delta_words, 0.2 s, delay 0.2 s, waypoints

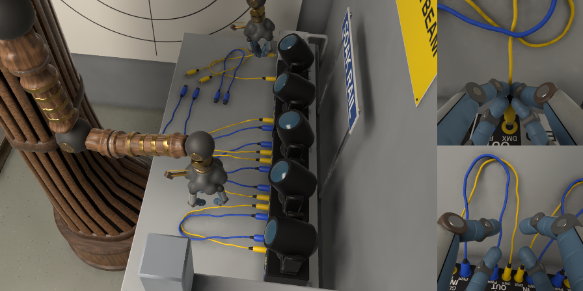R -11 1232 655, 9 100 0, 66 -6 75, 43, tips 0 -31 179, 32 0 179, 1 31 179, -31 0 179. L 211 1320 1418, 17 99 -3, -61 13 78, 6, tips 0 12 180, 13 0 181, 3 -14 175, -14 3 174. Base. Camera 1391, 1 82 57, 100 -2 0

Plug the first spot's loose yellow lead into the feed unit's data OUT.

R right 0 close 1t500501499i500501500m500500500r500500500 L left 24 down 19 away 1 tipaway 0 close 6t500488493i483500490m497504498r504498499 B500500499
